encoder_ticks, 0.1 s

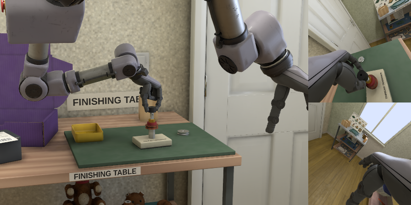R joints -45 118 120 16 -27 104, 487 -386 270, 0 0 -100, 100 0 0, 96, tips 15 -12 123, 26 105 124, 5 106 125, -16 106 122, -40 102 103. L joints -15 23 123 -2 -76 41, 395 395 152, 2 0 -100, -88 -48 -2, 13, tips 13 -25 124, 22 -64 126, 5 -43 65, -12 -41 57, -27 -39 52. Torso joints 787. Base. Camera -79 -1260 524, 27 94 -20, 96 -28 0
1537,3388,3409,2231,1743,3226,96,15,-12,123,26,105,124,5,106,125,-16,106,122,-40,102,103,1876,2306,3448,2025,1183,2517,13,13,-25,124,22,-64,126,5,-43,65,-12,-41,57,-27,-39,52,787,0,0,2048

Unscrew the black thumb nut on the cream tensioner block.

1537,3388,3409,2231,1744,3226,96,15,-12,123,26,105,124,5,106,125,-16,106,122,-40,102,103,1972,2138,3375,1765,1031,2682,0,16,-36,122,21,-53,122,5,-44,63,-11,-41,57,-27,-39,52,787,0,0,2048
